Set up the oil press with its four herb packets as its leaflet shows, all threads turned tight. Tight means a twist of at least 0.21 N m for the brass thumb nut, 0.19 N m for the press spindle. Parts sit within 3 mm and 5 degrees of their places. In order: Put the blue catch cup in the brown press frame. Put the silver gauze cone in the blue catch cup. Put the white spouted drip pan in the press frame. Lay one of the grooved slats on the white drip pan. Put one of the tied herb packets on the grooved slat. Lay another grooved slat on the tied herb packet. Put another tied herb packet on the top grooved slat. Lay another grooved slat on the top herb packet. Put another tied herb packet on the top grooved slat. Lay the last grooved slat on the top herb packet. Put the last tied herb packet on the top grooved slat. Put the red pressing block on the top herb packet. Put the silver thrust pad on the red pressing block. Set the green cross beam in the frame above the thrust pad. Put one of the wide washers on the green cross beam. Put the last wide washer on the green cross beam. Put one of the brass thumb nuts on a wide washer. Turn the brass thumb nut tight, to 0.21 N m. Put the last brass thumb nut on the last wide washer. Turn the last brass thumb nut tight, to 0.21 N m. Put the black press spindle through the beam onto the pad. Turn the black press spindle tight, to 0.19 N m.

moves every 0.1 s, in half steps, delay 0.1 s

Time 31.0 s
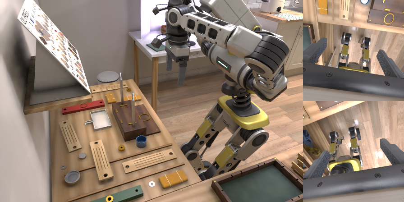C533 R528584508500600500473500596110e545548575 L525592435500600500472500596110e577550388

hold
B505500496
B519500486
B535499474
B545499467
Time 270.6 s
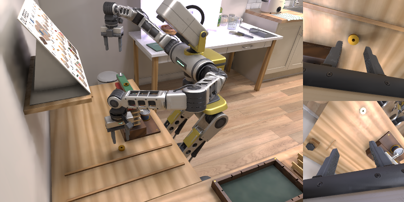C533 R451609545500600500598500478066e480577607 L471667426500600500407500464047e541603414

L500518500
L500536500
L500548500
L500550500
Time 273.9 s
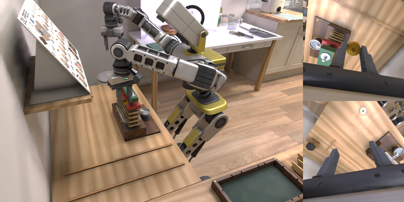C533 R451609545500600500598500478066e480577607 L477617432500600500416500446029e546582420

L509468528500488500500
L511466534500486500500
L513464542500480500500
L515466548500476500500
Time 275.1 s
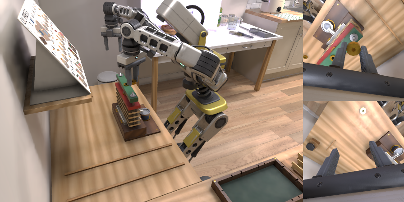C533 R451609545500600500598500478066e480577607 L484607450500600500437500422029e548574424

L498502500
L498516500
L500532500
L500540498
L500536498
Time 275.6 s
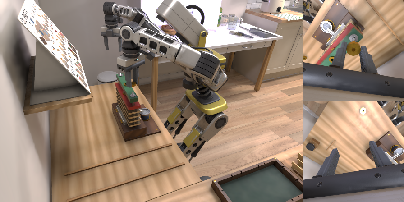C533 R451609545500600500598500478066e480577607 L484612450500600500437500422029e548576423

L500522500
hold
hold
hold
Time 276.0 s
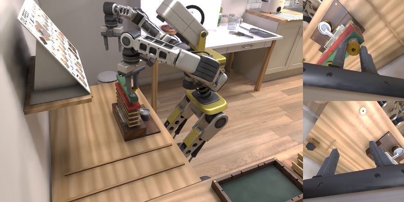C533 R451609545500600500598500478066e480577607 L483616450500600500437500422029e548577422

L500504500
L500508500
L502512498
L502512498
L500514500
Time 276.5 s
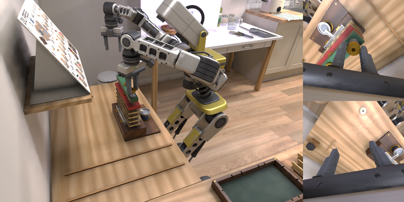C533 R451609545500600500598500478066e480577607 L484618449500600500437500422029e548578421

L500514500
L500510500
hold
hold
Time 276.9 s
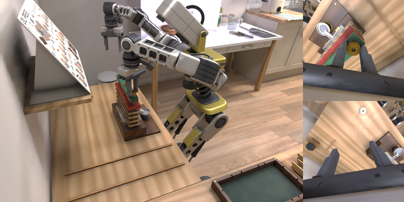C533 R451609545500600500598500478066e480577607 L483620449500600500437500422029e548579421

L500502500500540498500
L500502500500580498500e496510496
L500502500500598500500
L500502500500600500500
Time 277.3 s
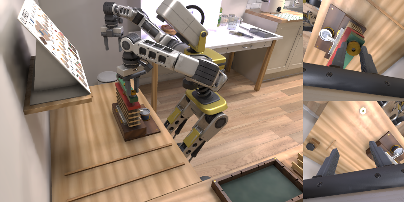C533 R451609545500600500598500478066e480577607 L483620449500600500413500450029e547581420

L500502500500600498500
L500502500500600500500e494512496
L500502500500598500500
L500502500500598498500
